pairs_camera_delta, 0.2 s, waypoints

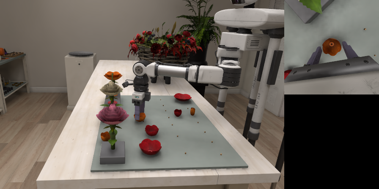R -11 93 1035, -4 94 34, 28 -32 91, 68. Base. Camera 1381, 4 -94 -33

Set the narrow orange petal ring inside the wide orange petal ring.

position x=+0 y=+0 z=+0 grip=-10 | base forward=+0 left=+0 turn_left=+0.0
